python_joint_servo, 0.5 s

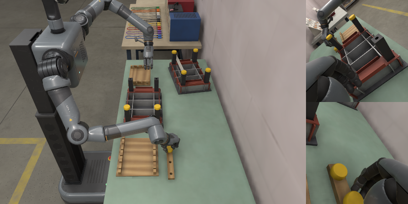R joints 13 31 -14 86 51 -58 -31, 585 -271 42, 1 0 -100, 77 64 1, 29, tips 16 23 123, 25 69 125, 6 68 124, -13 40 60. L joints 80 91 -106 99 146 -54 -97, 462 358 177, 1 -1 -100, -1 100 -1, 44, tips 17 -16 124, 26 -77 124, 6 -77 125, -15 -77 121. Torso joints 788. Base. Camera 489 -1073 1044, 1 76 -64, 100 -2 -1
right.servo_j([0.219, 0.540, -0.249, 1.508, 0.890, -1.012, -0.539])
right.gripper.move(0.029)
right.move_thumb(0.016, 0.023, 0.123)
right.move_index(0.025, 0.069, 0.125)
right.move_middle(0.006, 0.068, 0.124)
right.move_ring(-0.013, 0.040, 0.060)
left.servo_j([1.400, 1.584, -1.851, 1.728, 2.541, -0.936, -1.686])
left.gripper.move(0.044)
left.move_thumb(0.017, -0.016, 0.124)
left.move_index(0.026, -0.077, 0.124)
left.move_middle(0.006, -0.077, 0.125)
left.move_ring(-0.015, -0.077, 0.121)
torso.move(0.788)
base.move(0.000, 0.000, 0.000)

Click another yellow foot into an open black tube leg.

right.servo_j([0.279, 0.475, -0.301, 1.646, 0.744, -1.129, -0.332])
right.gripper.move(0.014)
right.move_thumb(0.022, 0.062, 0.108)
right.move_index(0.024, 0.048, 0.117)
right.move_middle(0.006, 0.048, 0.116)
right.move_ring(-0.013, 0.041, 0.058)
left.servo_j([1.400, 1.584, -1.851, 1.728, 2.542, -0.937, -1.686])
left.move_middle(0.006, -0.078, 0.125)
